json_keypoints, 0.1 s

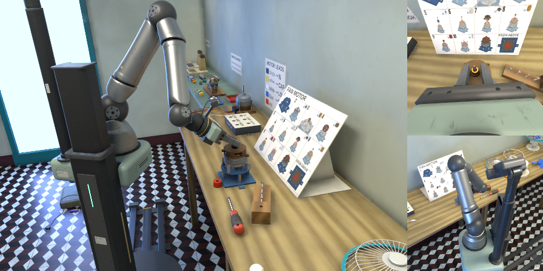R 48 -458 147, 47 -67 -58, -82 -57 0, 26. Base. Camera -994 -691 610, 88 29 -38, 29 -96 -7
{"arm": {"points": [-8.5, -377.2, 216.3, 66.4, -444.5, 147.2, 29.0, -470.7, 147.2]}, "base": [0.0, 0.0, 0.000]}

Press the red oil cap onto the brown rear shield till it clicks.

{"arm": {"points": [-15.2, -368.4, 235.3, 62.6, -433.7, 166.2, 19.4, -463.9, 166.3]}}
